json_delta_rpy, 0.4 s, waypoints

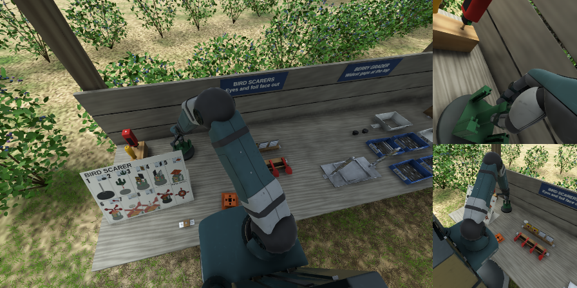R 619 272 132, 7 -7 -100, 85 53 2, 16, tips 16 28 124, 22 59 126, 4 61 125. Base. Camera 13 160 852, 59 -11 -80, -17 -98 0

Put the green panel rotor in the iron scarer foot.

{"arm": {"position": {"x": 0.0, "y": -0.9, "z": -0.2}, "rotation": {"roll": 0.0, "pitch": 0.1, "yaw": -0.1}, "grip": 0.23, "thumb": {"thumb_x": -0.3, "thumb_y": -3.5, "thumb_z": 0.1}, "index": {"index_x": -0.1, "index_y": 3.4, "index_z": 0.1}, "middle": {"middle_x": -0.2, "middle_y": 3.2, "middle_z": -0.1}}}
